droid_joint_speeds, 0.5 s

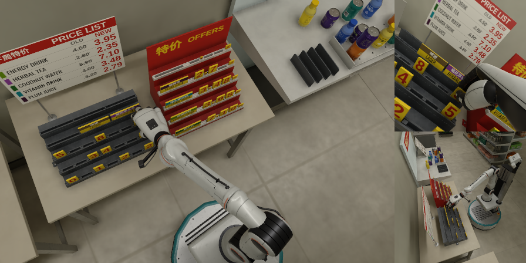R joints -10 -2 115 -61 15 59, 698 84 114, 39 -2 -92, 92 -5 39, 0, tips 26 76 169, 31 96 182, 5 92 183, -13 47 95, -28 47 89. Torso joints 262. Base. Camera 223 278 1353, 24 -28 -93, -58 -81 9

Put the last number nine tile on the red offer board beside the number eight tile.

[0.13, -0.17, -0.08, 0.89, 0.12, -1.03, 1.00, -0.002, -0.020, 0.009, 0.000, 0.000, 0.000, 0.000, 0.000, 0.000, 0.000, 0.000, 0.000, 0.000, 0.000, 0.000, 0.000, 0.000, 0.000, 0.000]
